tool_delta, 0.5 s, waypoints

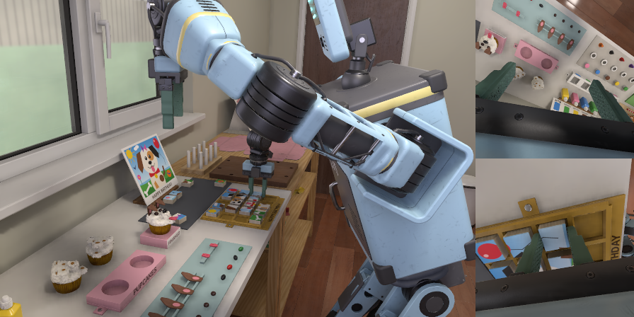R 88 584 1433, 1 100 0, 95 0 -31, 37. L -128 168 816, 0 100 0, -1 0 -100, 110. Base. Camera 605, 1 30 95, 100 -2 0

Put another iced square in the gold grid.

R501489477500500506503 L500500500
